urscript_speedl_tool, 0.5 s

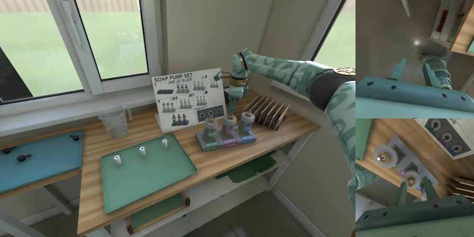R 242 370 561, 0 100 0, 30 0 95, 42. L -496 327 34, -1 100 0, 91 1 40, 46. Base. Head -24 37. Camera 553, 0 60 80, 100 0 0

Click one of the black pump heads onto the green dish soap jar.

speedl(in_tool([0.000, 0.000, 0.000, 0.00, 0.00, 0.00]), a=5) # right
rq_move(157) # right
speedl(in_tool([0.000, 0.001, 0.000, 0.00, 0.00, 0.00]), a=5) # left
rq_move(149) # left
set_base([0.018, 0.028, 0.070])
set_head([0.00, 0.00])
